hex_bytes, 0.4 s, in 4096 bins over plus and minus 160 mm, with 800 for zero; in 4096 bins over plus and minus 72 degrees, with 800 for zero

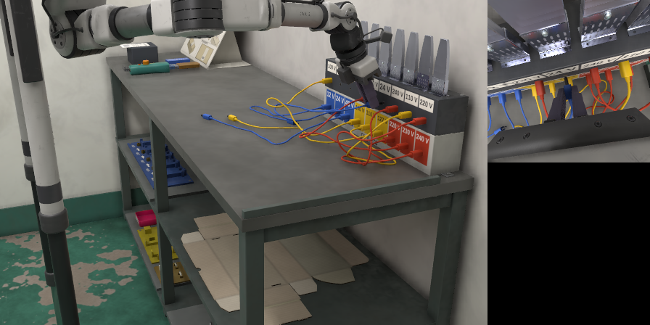R 299 365 1338, 41 90 16, 35 0 -94, 13. Base. Camera 489, 0 36 93, 100 1 0

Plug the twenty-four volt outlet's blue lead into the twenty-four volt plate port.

8A07F3849800800800FFF800800800
